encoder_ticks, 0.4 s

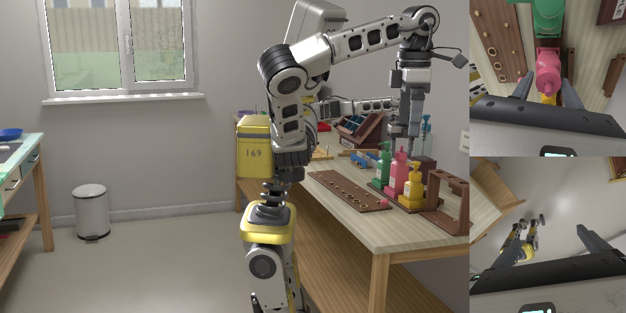R joints 8 136 17 96 141 -105 17, 302 -354 1331, 0 0 -100, 0 -100 0, 110. L joints 75 70 -66 84 -96 98 -69, 449 454 1036, 0 0 -100, 99 15 0, 54. Torso joints 475. Base. Camera 105 -1325 1534, -18 94 -28, 98 18 -1
2144,3600,2245,3141,3651,849,2246,110,2896,2847,1294,3006,955,3167,1265,54,475,0,0,2048

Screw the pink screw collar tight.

2144,3599,2244,3142,3651,850,2246,110,2905,2849,1281,3008,958,3163,1878,54,475,0,0,2048
